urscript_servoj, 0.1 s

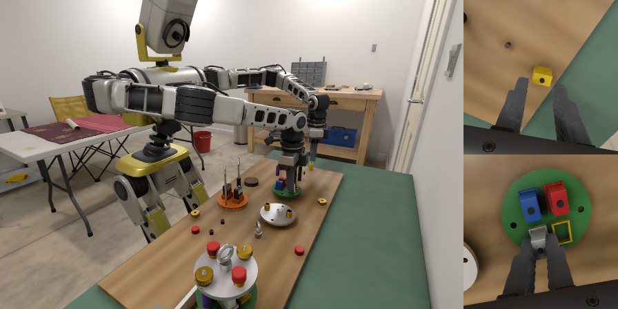R joints 88 -4 -105 62 -85 72 -116, 485 77 58, 4 6 -100, -3 100 6, 13. L joints 95 54 -111 89 -87 74 -128, 480 317 72, 0 0 -100, -32 95 0, 28. Torso joints 376. Base. Camera 704 -578 424, -52 77 -36, 83 55 -2
servoj([1.5360, -0.0667, -1.8312, 1.0891, -1.4878, 1.2537, -2.0162]) # right
rq_move(225) # right
servoj([1.6664, 0.9444, -1.9374, 1.5523, -1.5098, 1.2873, -2.2271]) # left
rq_move(191) # left
set_torso([0.376])
set_base([0.000, 0.000, 0.0000])

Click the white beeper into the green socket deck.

servoj([1.5289, -0.1344, -1.8350, 0.9744, -1.4565, 1.3290, -2.0670]) # right
rq_move(255) # right
servoj([1.6667, 0.9440, -1.9374, 1.5529, -1.5099, 1.2877, -2.2262]) # left
set_base([0.000, 0.000, 0.0001])
